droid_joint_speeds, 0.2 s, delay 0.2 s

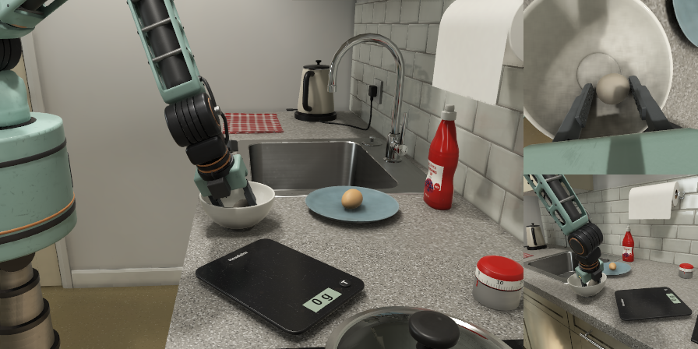R joints 66 55 -13 98 -112 -38 10, 269 -548 28, 44 -3 -90, 53 -80 29, 52. Torso joints 291. Camera -300 -1117 387, 70 63 -32, 67 -74 0

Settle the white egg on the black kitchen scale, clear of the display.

[0.00, 0.00, -0.01, -0.01, -0.01, -0.01, 0.01, 0.46, 0.000]
